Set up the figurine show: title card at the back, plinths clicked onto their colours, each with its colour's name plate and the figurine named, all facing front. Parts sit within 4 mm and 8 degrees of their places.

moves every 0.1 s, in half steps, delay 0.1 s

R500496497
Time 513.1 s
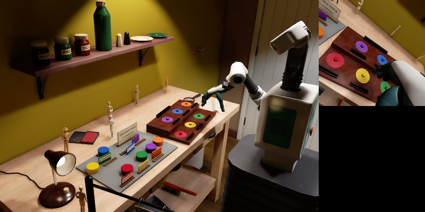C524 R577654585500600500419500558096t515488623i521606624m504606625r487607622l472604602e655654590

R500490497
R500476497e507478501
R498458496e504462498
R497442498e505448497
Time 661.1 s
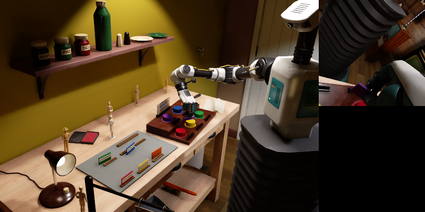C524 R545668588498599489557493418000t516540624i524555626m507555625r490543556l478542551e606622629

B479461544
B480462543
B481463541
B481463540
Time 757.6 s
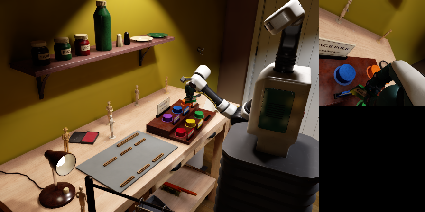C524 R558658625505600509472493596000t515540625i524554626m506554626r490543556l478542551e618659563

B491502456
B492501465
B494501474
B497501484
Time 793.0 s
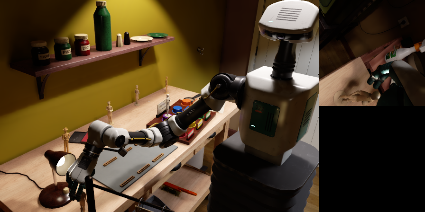C524 R438672437475597509471502404044t515517625i524576625m506576625r490540566l479539559e513650504

hold
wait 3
R503494502
hold
hold
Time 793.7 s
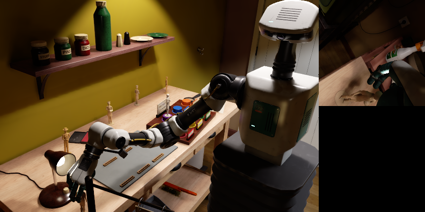C524 R438672438475596509471502404044t515517625i524576625m506576625r490540566l479539559e513650504

hold
Rt500506500i500496500m500495500
hold
Ri500496501m500495500
Rt500505500i500496501m500495500
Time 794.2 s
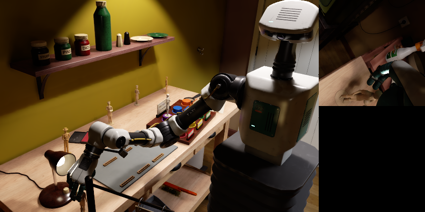C524 R438672438475596509471502404035t515522625i523573625m506572625r490540566l479539559e513650504

Rt500505500i500496500m500495500
R503496500t500505500i500493500m500495500
Rt500505500i500494500m500495500
Rt500505500i500494500m500495500
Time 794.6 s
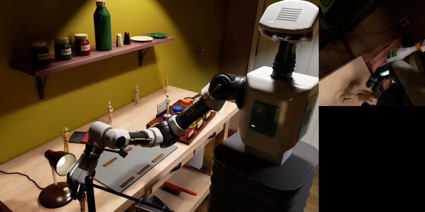C524 R438672438475596509471502404024t515527625i524567626m506566625r490540566l479539559e513650504

Rt500505500i500493500m500495500
Rt500505500i500494500m500495500
Rt500505500i500494500m500495500
Rt500505500i500493500m500495500
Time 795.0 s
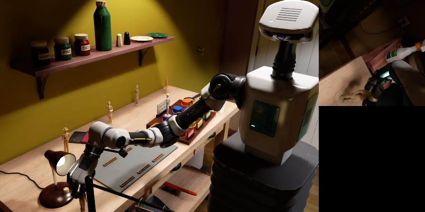C524 R438672438475596509471502404011t515533625i524559626m506560625r490540566l479539559e513650504

Rt500501500i500497500m500497500
Rt500506498i499497499m500498499
Rt501512496i499496498m500497498r500500497l500500498
Rt502516494i499494497m500495497
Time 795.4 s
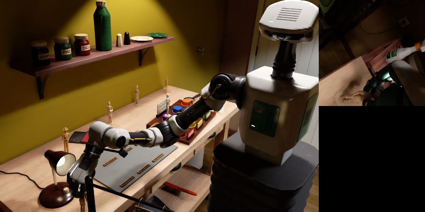C524 R438672438475596509471502404009t515534625i524557626m506558626r490540566l479539559e513650504

Rt502514495i499493497r500500497l501500497
Rt501514496i498491497m499493497r500500497
Rl501501498
Ri498492497r500500497l500500498
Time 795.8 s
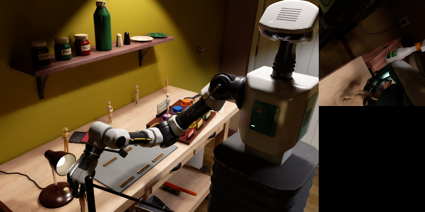C524 R438672438475596509471502404007t515535624i524557626m506558625r490540562l479539556e513650504

hold
Rt502514495r500501497l500500498
hold
Rr500501498l500501498
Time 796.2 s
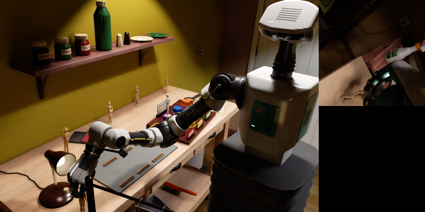C524 R438672438475596509471502404007t515535625i524557626m506558625r490541558l479540553e513650504

hold
Rr500501498l500501498
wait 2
Rr499502499l500501499
hold
R503494500
R503484500
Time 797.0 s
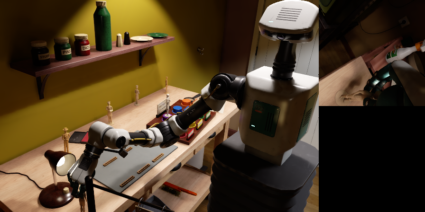C524 R438672438475596509471502404007t515535624i524557626m506558625r490543556l478542551e513650504

R503470500
R503442500500502500500
R501416498500504500500
R501390498500508500500
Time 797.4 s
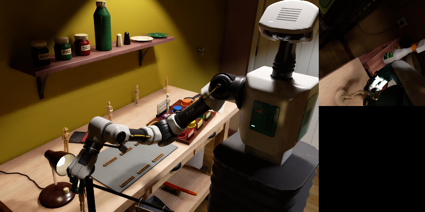C524 R438663438475596509470501405007t515535624i524557626m506558625r490543555l478542551e510647504

R501378498500510500500
R504370498500510500500
R504370498500510500500
R504370498500510500500
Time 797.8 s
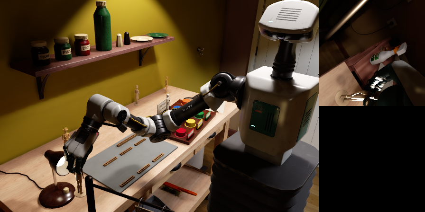C524 R438640438476596511464501407007t515535624i524557626m506558625r490543555l478542551e502640499

R503370500501510498500
R498370506501510498500
R490374515500508500500
R476388540500508500500
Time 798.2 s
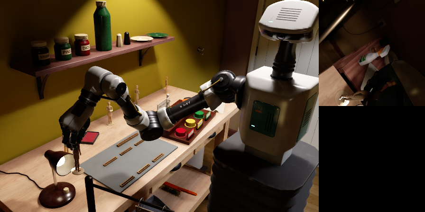C524 R437616439477597512458502409007t515535624i524557626m506558625r490543555l478542551e495629487

R462408564500510500500
R448440586500510500500
R439466597499510502500
R440486595500510503500
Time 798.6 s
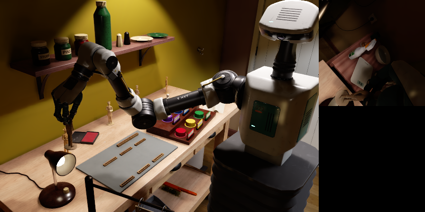C524 R427603454478597514452502412007t515535624i524557626m506558625r490543555l478542551e489617494

R450494583500508503500
R464496558502506501500
R477496538500504500500
R490496520
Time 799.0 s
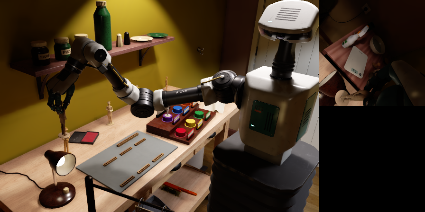C524 R418603467479597515448502414007t515535624i524557626m506558625r490543555l478542551e489612503

hold
hold
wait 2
B500500496
B500500488
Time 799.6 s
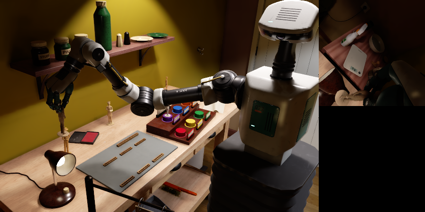C524 R418603468479597515448501415007t515535624i524557626m506558625r490543555l478542551e489612504

B499499478
R504494501 B499499469
B499499460
B499499452
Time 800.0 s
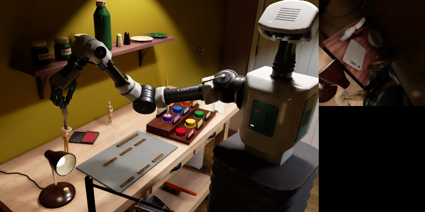C524 R419603482480597516442502419007t515535624i524557626m506558625r490543555l478542551e493612515

B498498445
B498498437
B498498431
B498498427
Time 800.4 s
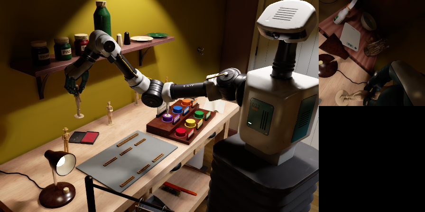C524 R425603513483597519429502430007t515535624i524557626m506558625r490543555l478542551e505612534

B497498423
B497498420
B498497417
B498497416
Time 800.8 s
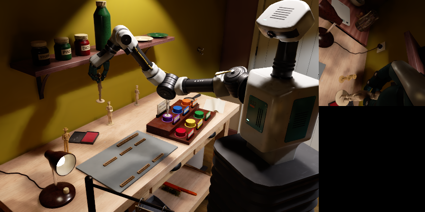C524 R442603554488597523415501448007t515535624i524557626m506558625r490543555l478542551e525612556

B497498416
B497498416
B498498418
B498498421
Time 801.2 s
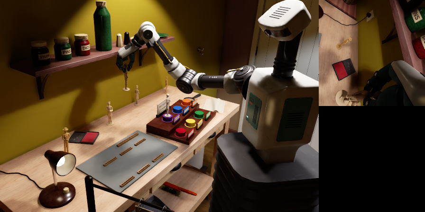C524 R470603592494597525405501470007t515535624i524557626m506558625r490543555l478542551e551612574

B497498425
B498498431
B498498435
B498498442
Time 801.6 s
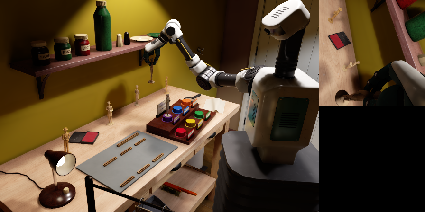C524 R501603618499597526400501491007t515535624i524557626m506558625r490543555l478542551e575612583

B498498450
B499499459
B499499467
B500499475
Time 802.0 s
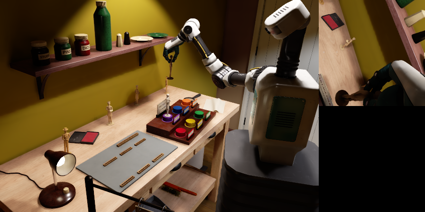C524 R525603632503597526400501505007t515535624i524557626m506558625r490543555l478542551e591612586

B500499484
hold
hold
hold
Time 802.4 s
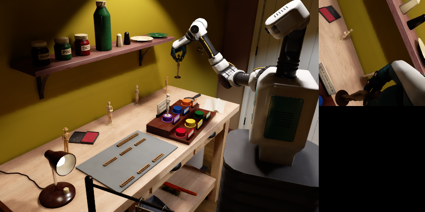C524 R531603635504597526400501509007t515535624i524557626m506558625r490543555l478542551e595612587

hold
hold
hold
R502516497500506500500
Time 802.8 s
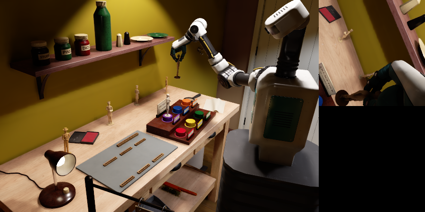C524 R531603635504597526400501509007t515535624i524557626m506558625r490543555l478542551e595612587

R502538497500514500500
R503570500501524498500
R504590501501532498500
R504606501500536497500t503514496i498491497m500492497
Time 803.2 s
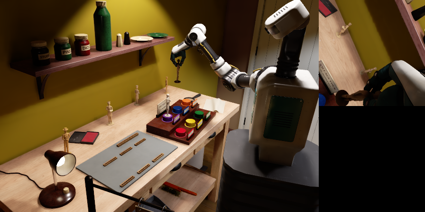C524 R531615636508596525403502523007t515535624i524557626m506558625r490543555l478542551e603618587

R504610501498538499500
R503612500500538500500
R503610500501536498500
R503598500501532498500
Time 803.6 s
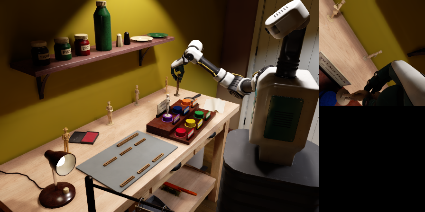C524 R532637636515597522411503546007t516535625i524557626m506557625r490543555l478542551e609628583

R501580498498524499500
R501552498500514500500t501515495m500495497
R501532498
R501512498
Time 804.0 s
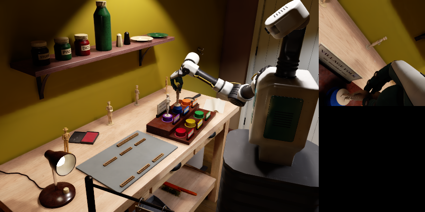C524 R533649636517597519417504556007t516535625i524557626m506557625r490543555l478542551e609634579

hold
hold
R500498500495498496500
R499498502489496494500
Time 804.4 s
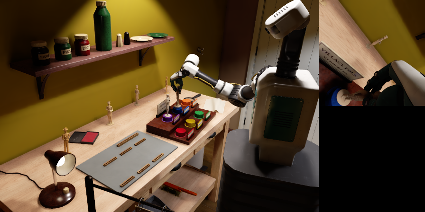C524 R533650636518597519417505556007t516535625i524557626m507557625r490543555l478542551e608635579

R497500500
R498502499496498499500
hold
R502502497
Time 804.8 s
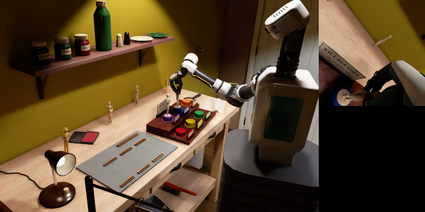C524 R532651637519597515416508554007t516535625i524557626m507557625r490543555l478542551e606634579

hold
R501500496
hold
hold
hold
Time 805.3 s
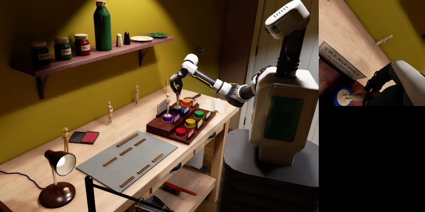C524 R532652637519597515416508554007t516535625i524557626m507557625r490543555l478542551e606635579

R501498498
hold
R501500498
hold
R500496497
hold
R501496498
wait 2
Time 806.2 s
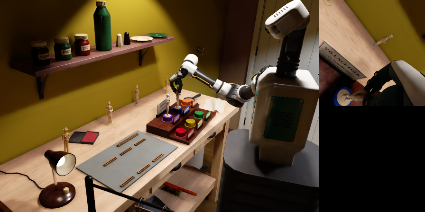C524 R532652637519597515416508554007t516535625i524557626m507557625r490543555l478542551e606635579

hold
Rt500513496i498493497m500495498
Rt500506498i499497499m500498499
Rt500499500i500501500m500501500
Rt500497500i500502500m500502500
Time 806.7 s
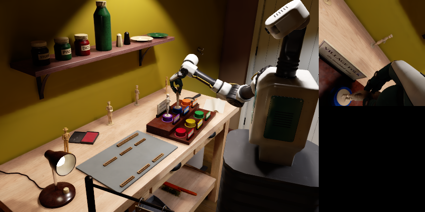C524 R533652637519597515416508554008t515534625i523557626m507558625r490543556l478542551e606635579

Rt500496500i500504500m500504500
Rt500488500i500511500m500513500r500499502l500499501
Rt500484499i500518499m500517500r500498506l501498505
Rt500488499r500499504l501498504
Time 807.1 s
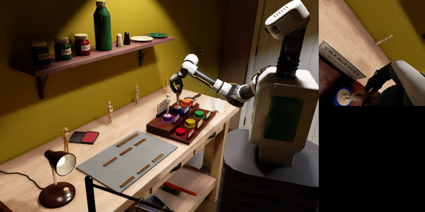C524 R533652637519597515416508554025t515526625i524565626m507567625r490543557l478541551e606635579

Ri500508500r500497504l501498506
Rr500498504
Rl500500504
Rl500500502
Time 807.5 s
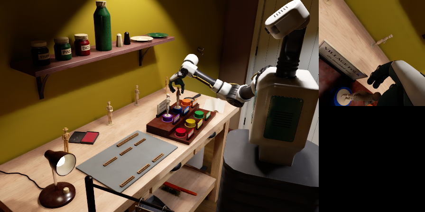C524 R533652637519597515416508554044t515517624i523576626m507577625r490539563l478539558e606635579

Rr500500502
hold
hold
Rr500501501
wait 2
R501484496
R501468496
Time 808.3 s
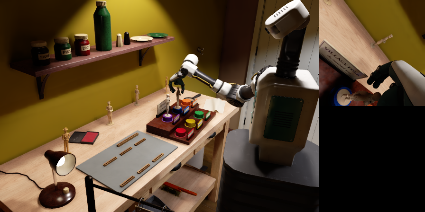C524 R533652637519597515416508554045t515517624i523576626m507577625r490540566l478539559e606634579

R501448498500504503500
R501438498499508504500
R504446498500520510500
R506460499498528516500
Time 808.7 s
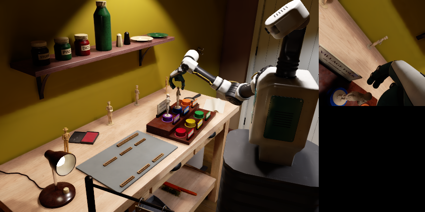C524 R533643637518597514418507557045t515517624i523576626m507577625r490540566l478539559e605631581

R510474500498534519500
R512476501500536520500
R514480501501536518500
R516480502502536520500
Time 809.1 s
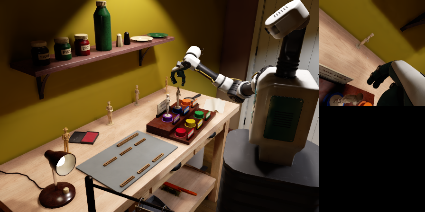C524 R534639637508599510433498574045t515517624i523576626m507577625r490540566l478539559e610629583

R519484502504536518500
R520486503505536519500
R520490503506534518500
R522490505508536519500
